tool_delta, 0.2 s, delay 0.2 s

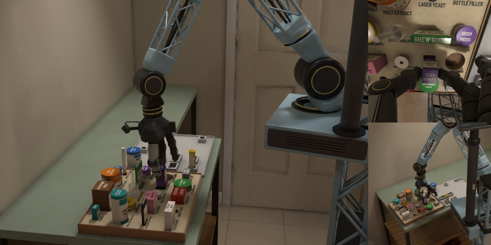R -82 623 1282, 9 100 -2, 17 0 98, 25, tips 0 -25 175, 30 95 177, 0 23 178, -30 94 176. Camera 717, 0 34 94, 100 1 0

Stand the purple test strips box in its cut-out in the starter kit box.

R501499501498506500485t500507497i500500500m500488496r500501500
